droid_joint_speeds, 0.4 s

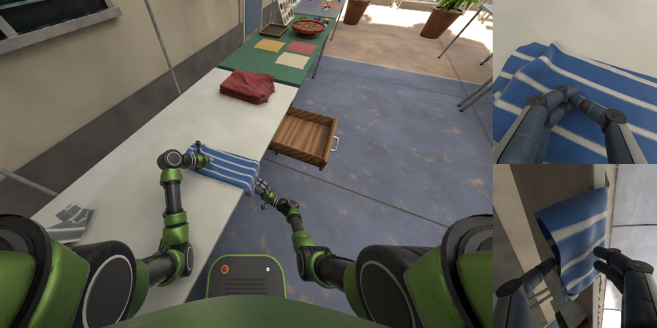R joints 2 4 52 103 -65 -123, 521 -42 698, 43 69 59, -26 -53 81, 55, tips 0 -37 146, 12 35 147, -12 35 146. L joints 10 5 113 49 -90 72, 604 201 804, 64 -7 -77, -10 -99 0, 0, tips 0 -1 139, 12 -1 144, -12 1 145. Torso joints 478. Base. Head 0 55. Camera 105 0 1473, 57 0 -82, 0 -100 0

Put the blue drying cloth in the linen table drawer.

[0.00, -0.04, 0.11, -0.03, 0.01, 0.07, 0.56, 0.000, 0.000, 0.000, 0.000, 0.000, 0.000, 0.000, 0.000, 0.000, 0.00, 0.00, 0.00, 0.00, 0.00, 0.00, 1.00, 0.000, -0.014, -0.010, 0.000, 0.012, -0.009, 0.000, 0.011, -0.009, 0.000, 0.000, 0.000, 0.000, 0.00, 0.00]
